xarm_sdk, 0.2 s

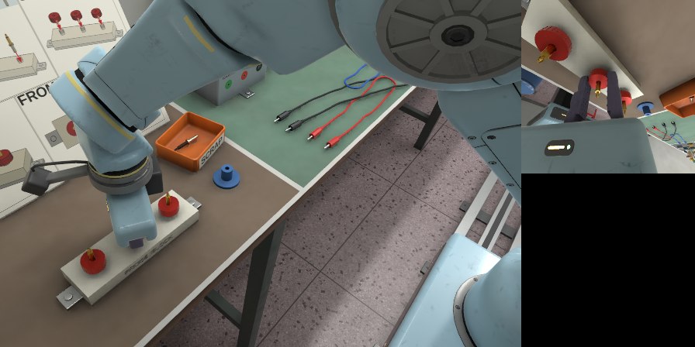R 527 238 47, 0 1 -100, 88 -48 0, 25. Camera 232 410 490, 37 -58 -72, -78 -62 11
arm.set_servo_cartesian([527.1, 238.0, 46.7, -179.9, -0.6, 61.3])
arm.set_gripper_position(296)

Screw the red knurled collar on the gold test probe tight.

arm.set_servo_cartesian([525.6, 236.7, 46.7, -179.4, -0.7, 52.3])
arm.set_gripper_position(102)
